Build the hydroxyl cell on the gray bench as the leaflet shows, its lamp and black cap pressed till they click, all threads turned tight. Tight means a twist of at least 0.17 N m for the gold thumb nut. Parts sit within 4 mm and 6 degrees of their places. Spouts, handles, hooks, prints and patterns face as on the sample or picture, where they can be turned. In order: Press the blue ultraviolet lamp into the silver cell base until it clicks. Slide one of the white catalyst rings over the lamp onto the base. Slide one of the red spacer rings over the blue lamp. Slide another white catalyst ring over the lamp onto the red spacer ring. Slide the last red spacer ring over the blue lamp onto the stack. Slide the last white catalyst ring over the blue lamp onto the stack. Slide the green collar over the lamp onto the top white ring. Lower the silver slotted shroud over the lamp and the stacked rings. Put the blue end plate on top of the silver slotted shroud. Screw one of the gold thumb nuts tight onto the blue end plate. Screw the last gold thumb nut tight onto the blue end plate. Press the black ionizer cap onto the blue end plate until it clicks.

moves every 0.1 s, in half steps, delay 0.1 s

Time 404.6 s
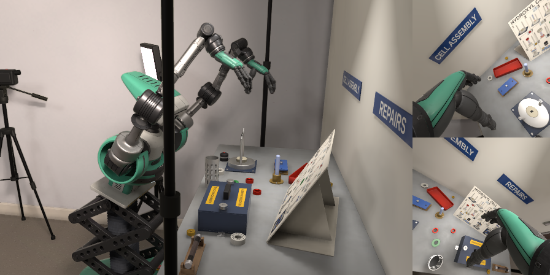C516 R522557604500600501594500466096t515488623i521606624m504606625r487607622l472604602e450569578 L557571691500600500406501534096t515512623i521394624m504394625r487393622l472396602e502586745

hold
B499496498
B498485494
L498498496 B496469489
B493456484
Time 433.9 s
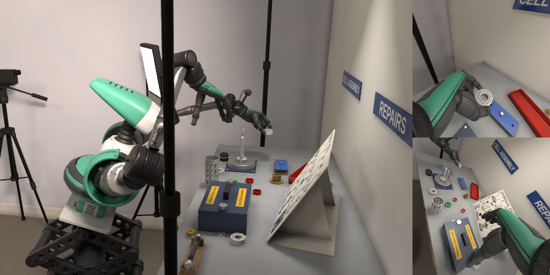C516 R501575558500600500586500551096t515488623i521606624m504606625r487607622l472604602e456594501 L568616689556570457439500421026t515482624i515427626m506455564r490458557l478458552e451611723

L454446435501458502500e519448465
L455460437501460502500
L461482445501462502500
L470516465501464502500
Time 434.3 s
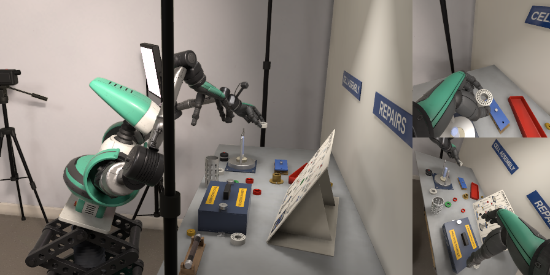C516 R501575558500600500586500551096t515488623i521606624m504606625r487607622l472604602e456594501 L558606676567570476467500406026t515482624i515427626m506455564r490458557l478458552e455601715

L474546481501466502500
L470548497501476502500
L468530502
L476512505
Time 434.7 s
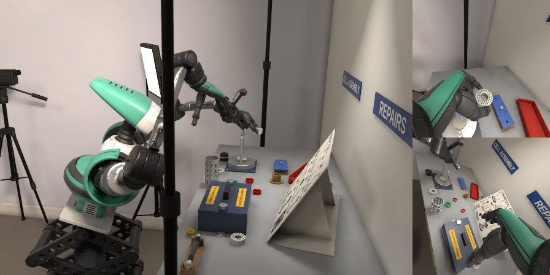C516 R501575558500600500586500551096t515488623i521606624m504606625r487607622l472604602e456594501 L553613675570571488483500401026t515482624i515427626m506455564r490458557l478458552e457601713

L489502501500500500500e493494503
hold
hold
hold
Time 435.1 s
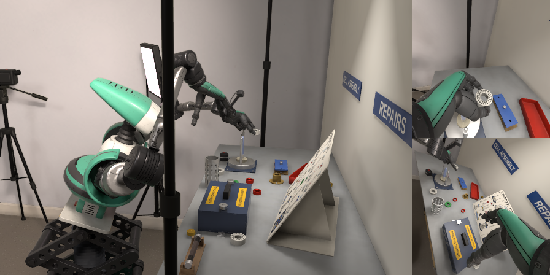C516 R501575558500600500586500551096t515488623i521606624m504606625r487607622l472604602e456594501 L551614675570571488483500401026t515482624i515427626m506455564r490458557l478458552e456601714

L498498501
hold
hold
hold
L484502503498500501500
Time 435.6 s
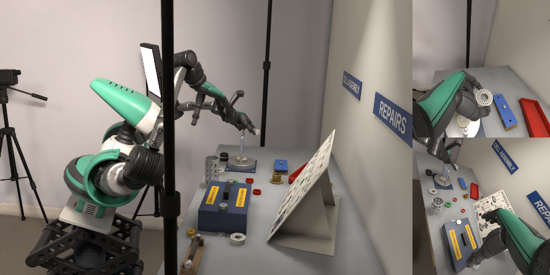C516 R501575558500600500586500551096t515488623i521606624m504606625r487607622l472604602e456594501 L551614675570571488483500401026t515482624i515427626m506455564r490458557l478458552e456601714

L464504508
L445506510498500501500
L437508512
L451516508499500503500
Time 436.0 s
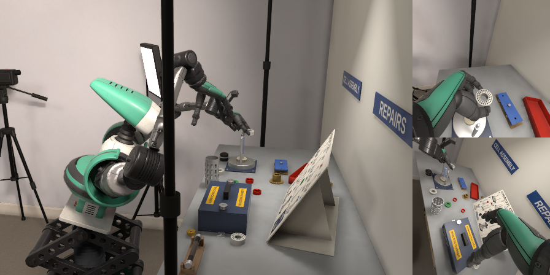C516 R501575558500600500586500551096t515488623i521606624m504606625r487607622l472604602e456594501 L542616677570571488483499401026t515482624i515427626m506455564r490458557l478458552e451603720

L469526505
L487534501
L496540502e496510506
L500548500e498510505
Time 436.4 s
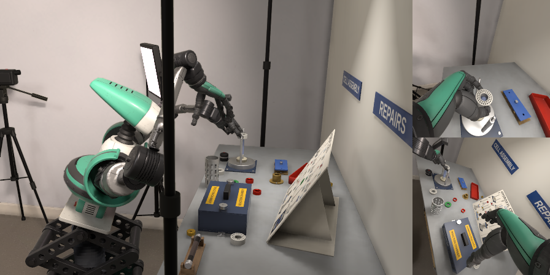C516 R501575558500600500586500551096t515488623i521606624m504606625r487607622l472604602e456594501 L538622678569571488483499401026t515482624i515427626m506455564r490458557l478458552e448605722

L500556500e499516507
L498562501e499518507
L498564501
L500560500
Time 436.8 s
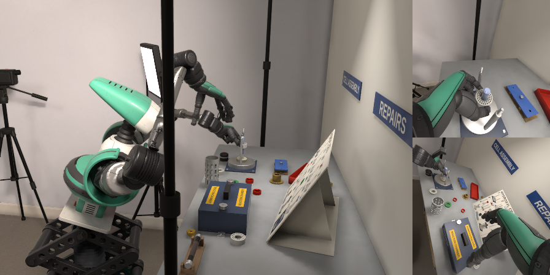C516 R501575558500600500586500551096t515488623i521606624m504606625r487607622l472604602e456594500 L538634678569571487483499401026t515482624i515427626m506455564r490458557l478458552e448609724

L500552500
L497540499
L497530499
L498516501
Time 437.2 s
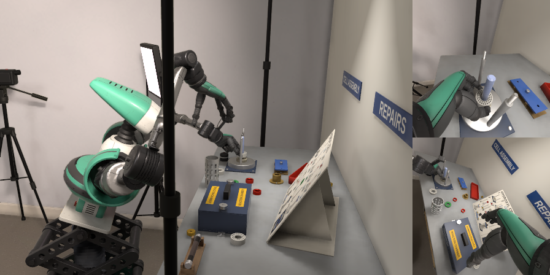C516 R501575558500600500586500551096t515488623i521606624m504606625r487607622l472604602e456594501 L538643677569571487483499401026t515482624i515427626m506455564r490458557l478458552e449612725

hold
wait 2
L500498500t500496499i500504499
L500498500500498500500t499500500i499500500
Lt500501500i500499500
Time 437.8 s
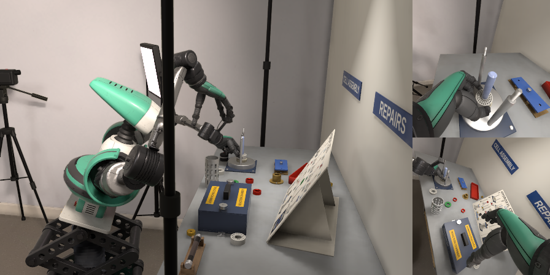C516 R501575558500600500586500551096t515488623i521606624m504606625r487607622l472604602e456594501 L538644678569572488483499401026t515483624i515427625m506455564r490458557l478458552e449613725

L496498500499500498500t500501500i500498500
L484492503t500502500i500498500
L467482505500502500500t501500500i501500500
L449472504t500499500i500499500m500501503r500500502l500500502
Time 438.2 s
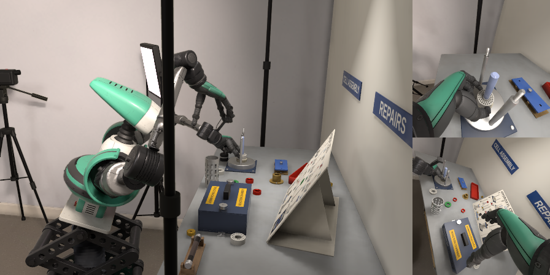C516 R501575558500600500586500551096t515488623i521606624m504606625r487607622l472604602e456594501 L536643678569571488484499401029t515484624i515425625m506455564r490458557l478458552e448613725

Re500502500 L437470497501506502500m500501506r500502503l500502504e460490519
L436478468502516504500m500500506r500501506l500501503
L441488435501526506500t500499500m500500506l501502503
L452498412502534508500m500500504r500500504l501501503
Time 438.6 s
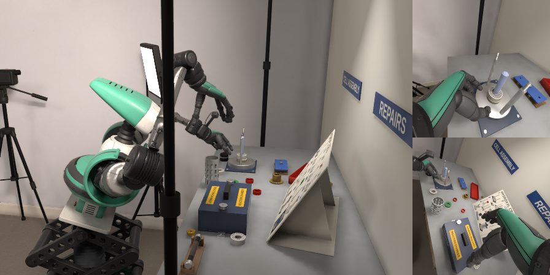C516 R501575558500600500586500551096t515488623i521606624m504606625r487607622l472604602e456594501 L522638672566573481474499403028t515483624i515424625m506456571r490460563l478460556e441611729

L463500402503536507500m500500503l501501503
L483504398503538507500r500500502e535478475
L504504396503538507500m500500501e546476465
L532504403503540507500l500500501e549482459
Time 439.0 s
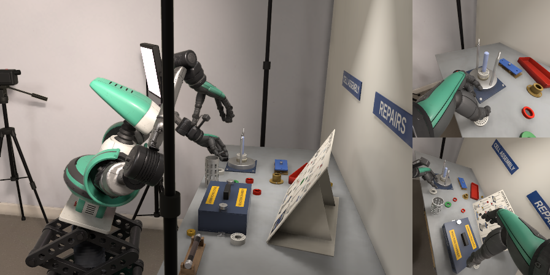C516 R501575558500600500586500551096t515488623i521606624m504606625r487607622l472604602e456594501 L517639654557576469453500412028t515483624i515424625m506456574r490460565l479461559e445609726

L554506413505540506500e550494461
L579506428505538506500e548500462
L592504442505538506500e545504464
L594506451504536505500e539508466
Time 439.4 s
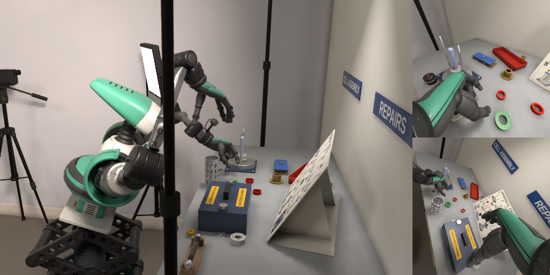C516 R501575558500600500586500551096t515488623i521606624m504606625r487607622l472604602e456594501 L531640635542580458429500430028t515483624i515424625m506456574r490460566l478461559e458606715

L586514462504532503500e536512468
L560524476503520501500
L529528491502510499500
L508522498
